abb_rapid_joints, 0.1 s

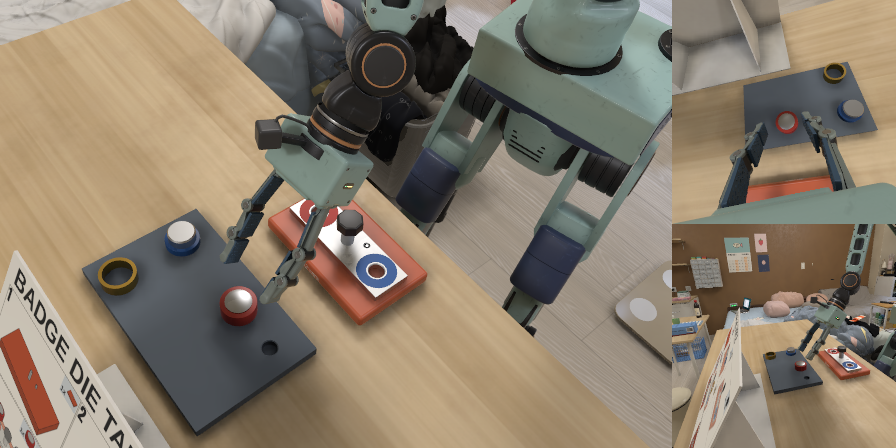R joints 41 35 32 130 31 -20 134, 548 -95 88, 59 -7 -81, -11 -99 0, 61. Torso joints 365. Camera 862 232 751, -51 -36 -78, -65 75 8
MoveAbsJ [40.9,35.3,32.4,129.9,31.4,-20.3,133.6], vmax, fine, tool0;
g_MoveTo 61.5;
Set_torso [365.3];

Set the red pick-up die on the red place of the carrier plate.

MoveAbsJ [48.2,43.3,39.3,132.2,19.4,-34.2,138.2], vmax, fine, tool0;
